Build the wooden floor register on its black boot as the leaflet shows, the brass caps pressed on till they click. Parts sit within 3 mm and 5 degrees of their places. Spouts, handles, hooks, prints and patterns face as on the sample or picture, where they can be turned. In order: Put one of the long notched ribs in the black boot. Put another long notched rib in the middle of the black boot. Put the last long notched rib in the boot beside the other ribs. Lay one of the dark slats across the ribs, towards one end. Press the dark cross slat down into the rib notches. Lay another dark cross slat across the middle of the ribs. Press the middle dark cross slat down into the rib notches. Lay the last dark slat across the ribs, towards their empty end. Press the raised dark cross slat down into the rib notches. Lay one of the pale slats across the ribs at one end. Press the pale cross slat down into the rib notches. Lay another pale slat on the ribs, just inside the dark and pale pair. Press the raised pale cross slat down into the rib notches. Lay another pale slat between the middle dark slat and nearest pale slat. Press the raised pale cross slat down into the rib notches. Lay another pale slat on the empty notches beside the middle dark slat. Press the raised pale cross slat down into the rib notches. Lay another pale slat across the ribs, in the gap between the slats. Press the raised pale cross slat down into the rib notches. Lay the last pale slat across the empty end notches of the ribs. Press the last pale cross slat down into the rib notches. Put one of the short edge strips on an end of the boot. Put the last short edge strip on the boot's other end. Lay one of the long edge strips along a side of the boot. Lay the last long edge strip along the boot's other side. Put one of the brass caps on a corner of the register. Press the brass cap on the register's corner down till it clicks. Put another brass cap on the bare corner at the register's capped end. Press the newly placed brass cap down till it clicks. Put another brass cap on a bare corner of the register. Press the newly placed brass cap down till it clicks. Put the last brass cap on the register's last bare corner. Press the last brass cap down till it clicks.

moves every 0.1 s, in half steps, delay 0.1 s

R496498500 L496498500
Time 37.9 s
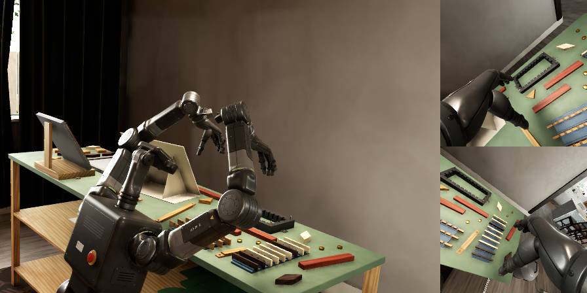C511 R534599643500600500579500561096t515488623i521606624m504606625r487607622l472604602e521609577 L499604739500600500421500439096t515512623i521394624m504394625r487393622l472396602e420602746

R496494500 L496494500
R494486497e498490500 L494486497e508498501
R492474497500500498500e496480498 L492474497500500498500e510492503
R492464497e496470496 L492464497e508482501
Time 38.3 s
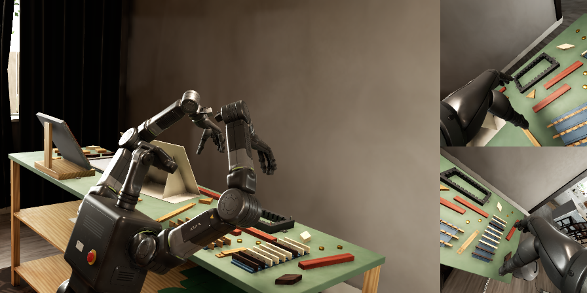C511 R534596643500600500579500561096t515488623i521606624m504606625r487607622l472604602e521607577 L499601738500600500421500439096t515512623i521394624m504394625r487393622l472396602e421601746

R492460497e496464498 L492460497e508474497
R494454499e496458500 L496452498e507466491
R496448500e496454504 L496448498502500500500e508462487
R498442500502500498500e493450505 L498442500e508458485
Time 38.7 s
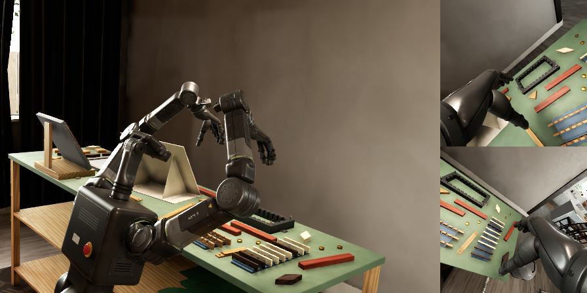C511 R533587642501600500579499561096t515488623i521606624m504606625r487607622l472604602e519598577 L498591738501600500421501439096t515512623i521394624m504394625r487393622l472396602e422594744

R498444500e494452501 L498446502e506458487
R496448500e492452499 L498448502e502458486
R498452502e492454501 L496452502e499460488
R498454502e492456501 L498454500e499462488
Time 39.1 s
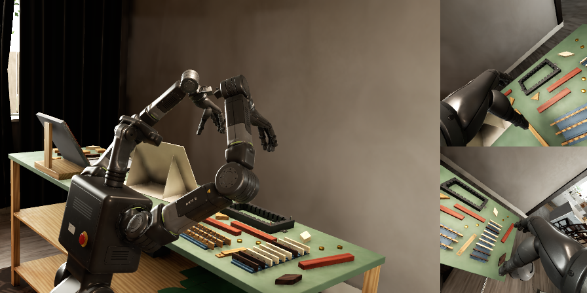C511 R533576642502600501579498561096t515488623i521606624m504606625r487607622l472604602e518588577 L498580738501600501421501439096t515512623i521394624m504394625r487393622l472396602e422585741

R498456502e494456499 L498458500e499462490
R498456500e492456497 L498456500e499460490
R498454500e492454499 L498454502e499460490
R498452502e492452501 L498452502e499458488
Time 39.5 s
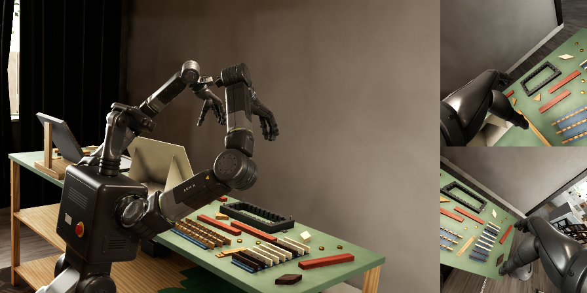C511 R533567642501600501579498561096t515488623i521606624m504606625r487607622l472604602e516579577 L498571738501600501421501439096t515512623i521394624m504394625r487393622l472396602e422576738

R498454502e494454501 L498456502e499460490
R498454502e494454501 L498454500e499458488
R498456502500500500500e494456499 L498456502e501460490
R498454502e494454501 L498456502e501460490
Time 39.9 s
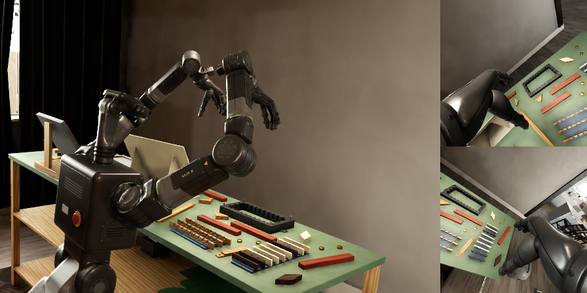C511 R533558642501600501579498561096t515488623i521606624m504606625r487607622l472604602e515570577 L498563738500600501421501439096t515512623i521394624m504394625r487393622l472396602e422568736

R498454502e494454501 L498454502e501460488
R498456502500500500500e494456501 L500456502e501460488
R498456502e496458502 L498456502e503462488
R498456500e496458504 L498458502498500500500e503462490
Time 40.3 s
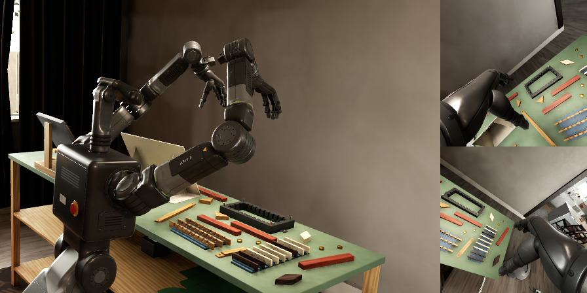C511 R533549643501600501579499561096t515488623i521606624m504606625r487607622l472604602e514561577 L498554738500600501421501439096t515512623i521394624m504394625r487393622l472396602e423560734

R498458500e496460502 L498458502e503464492
R498460502498500500500e498460502 L498462502e503466494
R498458502e498458504 L498458500e503462492
R496456502e498458504 L498456500e505460493
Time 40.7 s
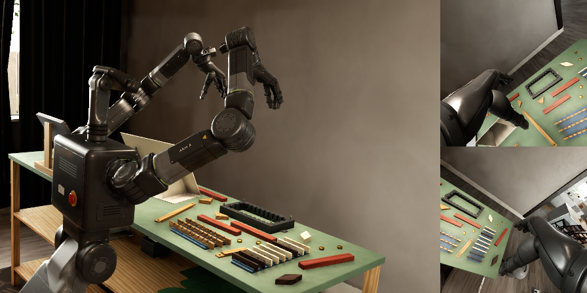C511 R534541643501600500579499561096t515488623i521606624m504606625r487607622l472604602e513552578 L499546738500600500421500439096t515512623i521394624m504394625r487393622l472396602e423552732

R496458502e498460500 L498458500e505464494
R498456502e500458502 L496458502e507464495
R498456502e500460504 L498458502e507464493
R498460502e502464504 L498460502e509466495
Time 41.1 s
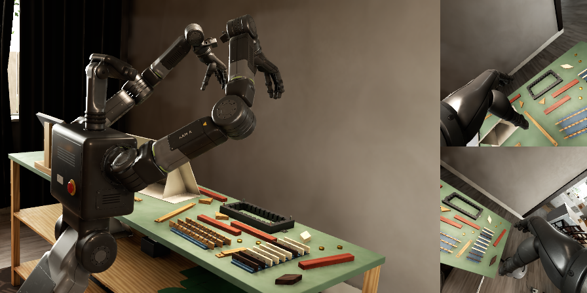C511 R534533643501600500579499561096t515488623i521606624m504606625r487607622l472604602e513544578 L499538738500600500421500439096t515512623i521394624m504394625r487393622l472396602e424545731

R498468502500500502500e504468498 L498468502e508472501
R498476500e506476497 L496478502e507482505
R496484500e504486500 L496486502e508492503
Re504498502 Le508500497
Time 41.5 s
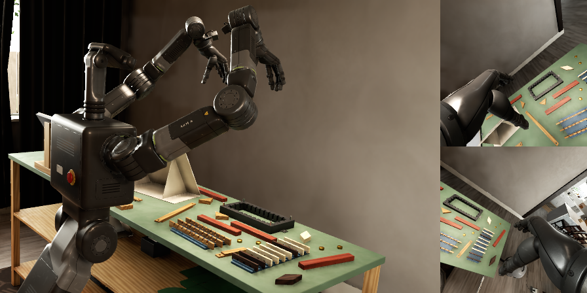C511 R534528643500600500579500561096t515488623i521606624m504606625r487607622l472604602e514539578 L499533739500600500421500439096t515512623i521394624m504394625r487393622l472396602e426541731

L496496500500500500500
hold
hold
hold
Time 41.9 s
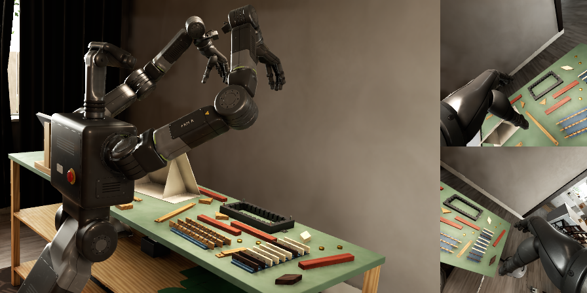C511 R534528643500600500579500561096t515488623i521606624m504606625r487607622l472604602e514539578 L499533739500600500421500439096t515512623i521394624m504394625r487393622l472396602e426541731

B500500498
B500500491
B499500478
B499500464
B499500452
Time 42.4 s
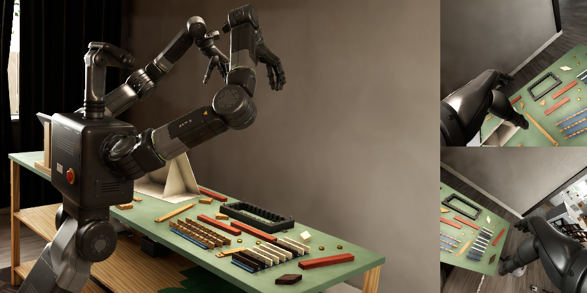C511 R534528638500600500582500558096t515488623i521606624m504606625r487607622l472604602e510539572 L503533735500600500418500442096t515512623i521394624m504394625r487393622l472396602e431541730

B499499442
B498499432
B498499425
B498500421
